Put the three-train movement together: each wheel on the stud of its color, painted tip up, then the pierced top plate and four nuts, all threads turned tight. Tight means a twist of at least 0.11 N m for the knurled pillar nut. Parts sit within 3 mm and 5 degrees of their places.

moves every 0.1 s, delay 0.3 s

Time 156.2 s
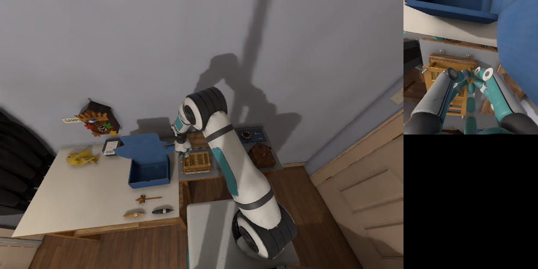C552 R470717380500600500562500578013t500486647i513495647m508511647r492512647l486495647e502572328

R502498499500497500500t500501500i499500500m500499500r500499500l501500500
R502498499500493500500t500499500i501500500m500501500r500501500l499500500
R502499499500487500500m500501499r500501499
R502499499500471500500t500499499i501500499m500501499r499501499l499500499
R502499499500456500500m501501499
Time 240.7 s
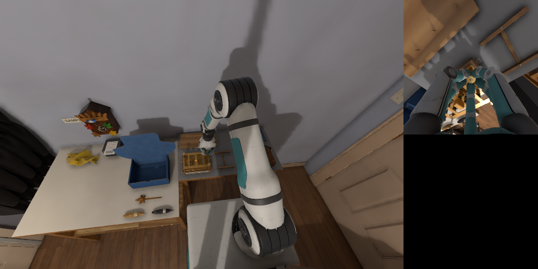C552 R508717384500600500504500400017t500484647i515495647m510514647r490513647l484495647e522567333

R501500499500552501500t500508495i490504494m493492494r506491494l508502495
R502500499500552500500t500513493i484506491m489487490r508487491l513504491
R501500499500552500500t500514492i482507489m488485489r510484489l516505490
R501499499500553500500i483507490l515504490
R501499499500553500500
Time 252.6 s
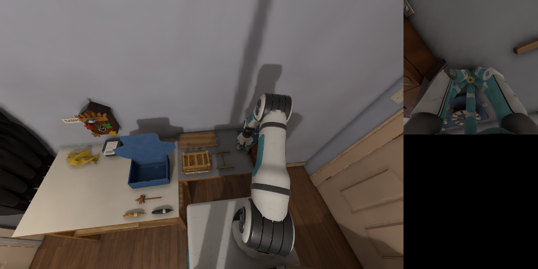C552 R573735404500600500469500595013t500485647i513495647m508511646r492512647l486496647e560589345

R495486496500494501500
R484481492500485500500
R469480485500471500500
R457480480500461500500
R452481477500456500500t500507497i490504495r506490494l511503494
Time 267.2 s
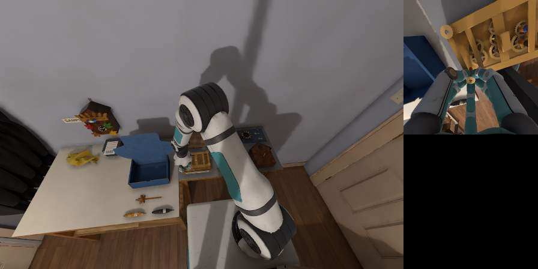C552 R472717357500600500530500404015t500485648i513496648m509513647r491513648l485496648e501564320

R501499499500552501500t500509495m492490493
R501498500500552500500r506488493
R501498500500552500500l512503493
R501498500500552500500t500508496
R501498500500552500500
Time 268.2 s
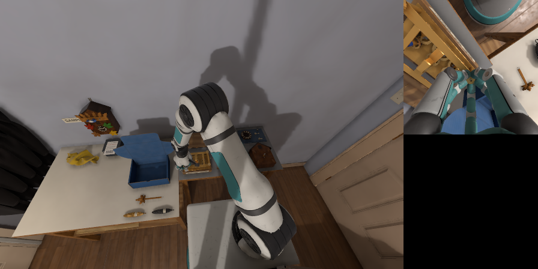C552 R472717357500600500400500502013t500486646i512495647m509512646r492513647l487496646e501564320

R501498500500552500500
R501498500500552500500i488507492m493491494l512502494
R502498500500552500500
R502498500501552500500
R502499500501552500500
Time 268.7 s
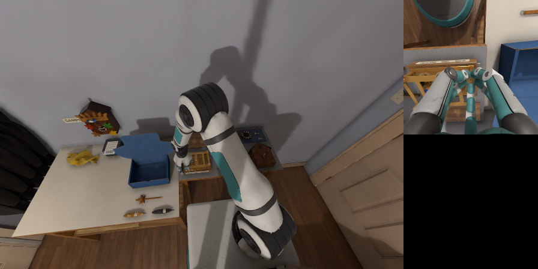C552 R472717357500600500445500584013t500486647i513495647m508512646r492512647l487496646e501564320

R502498500500552501500
R502498500500552501500l511504493
R502499500500552500500
R502498499500551500500
R502498499500551500500
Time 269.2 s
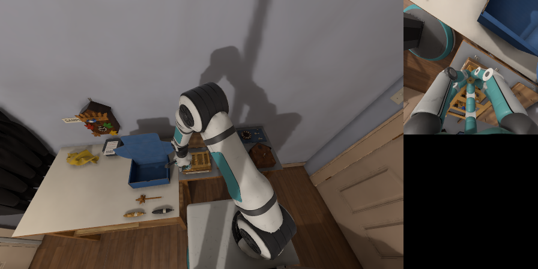C552 R472717357500600500538500593013t500486647i513496647m508512646r491512647l487495647e501564320

R502499499500552500500
R502498499500552500500
R502498499500552500500
R502499499500552500500t500509495i488506492m495491494l512505493
R502498499500552500500
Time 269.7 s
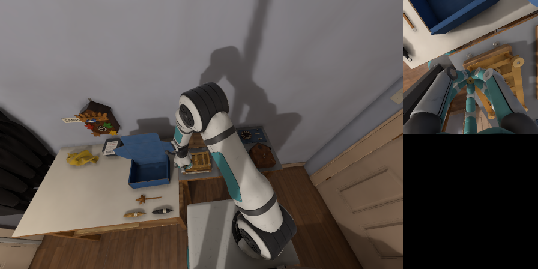C552 R472717357500600500598500522013t500486647i513496647m508512646r491512647l486495647e501564320

R501498499500538500500
R501498499500517500500
R501498499501504500500
hold
R501498499500500500500
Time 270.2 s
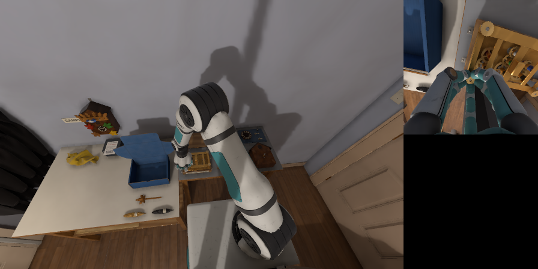C552 R472717357500600500583500444013t500486647i512496647m508512646r491512647l486495647e501564320

hold
Ri489505493m495491495
R501498499500499500500t500504498i495503497m498496498r503494497l506502497
R501498499500498500500t500499500i500501500m500501500r500500501l500500501
R502498499500495500500i501500500r500501500l499500500
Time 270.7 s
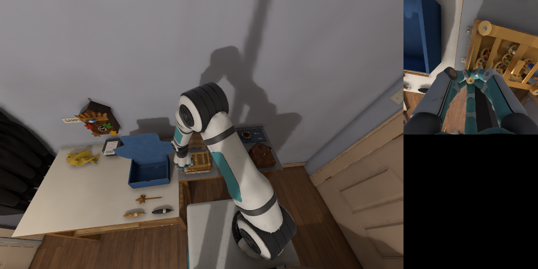C552 R472717357500600500582500443013t500486647i512496647m508512646r491512647l486495647e501564320

R502499499500491500500t500499500m500500499r499500500
R501499499500479500500i501500499m501500499r499501499l499500499
R501499499500462500500t500499499m501501499l499500499
R501499499501451500500t500497499i503498499m503503500r498503499l497499499
R501499499501449500500i504498500l496499500
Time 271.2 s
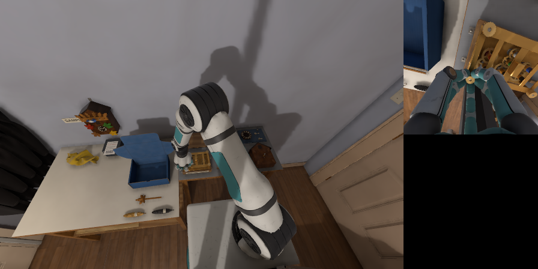C552 R472717357500600500588500453016t500484647i514495647m509513646r490513648l484495647e501564320

R501499499500449500500t500498500i503499500m501501501l498500500
R501499499500448500500
R502499499500448500500
R501499499500448500500m500501500
R501499499500448500500m500501500
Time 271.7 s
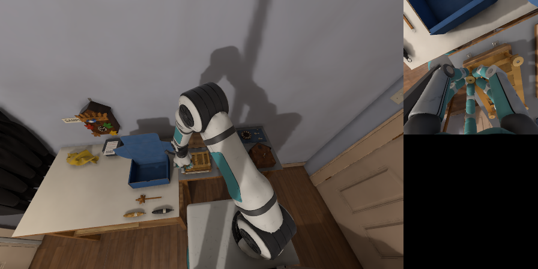C552 R472717357500600500592500539023t500481646i518494646m511515646r488516646l481494647e501564320

R501499499500448500500
R501499499500449500500
R501499500500449500500
R501499500500448500500
R501499499500448500500
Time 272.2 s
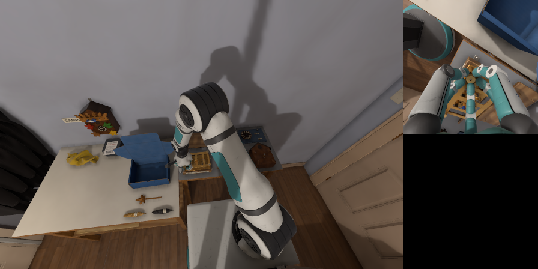C552 R472717357500600500520500598023t500481646i518494646m511516646r488516646l481494646e501564320

R501499499500448500500
R501499499500448500500
R502499499500448500500
R502499499501448500500
R501499499501448500500
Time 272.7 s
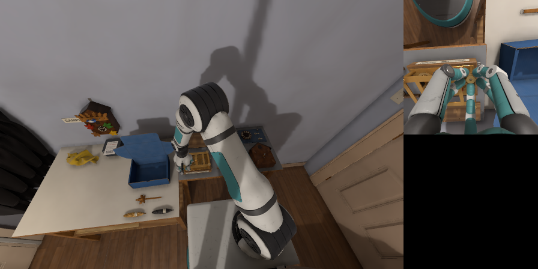C552 R472717357500600500431500572023t500481646i518494646m511516646r488516646l481494646e501564320

R500499499500449500500
R501499499500449500500
R501499499500448500500
R501498499500448500500
R501499499501448500500
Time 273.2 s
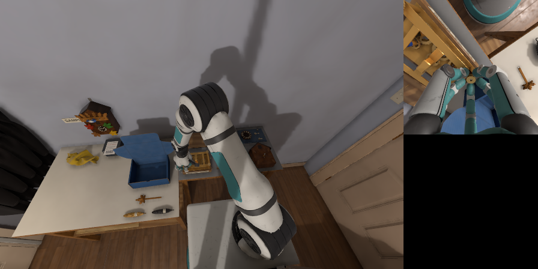C552 R472717357500600500401500485023t500481646i518494646m511516646r488516646l481494646e501564320

R501499499501448500500
R501499499500448500500
R501499500500449500500
R502499499500449500500
R502499499500448500500
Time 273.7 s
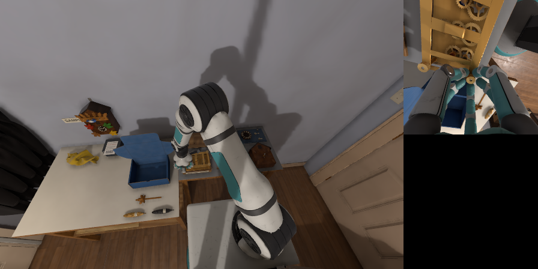C552 R472717357500600500457500410023t500481646i518494646m511516646r488516646l481494646e501564320

R501499499500454500500
R501499499501474500500
hold
R501499499500499500500
hold
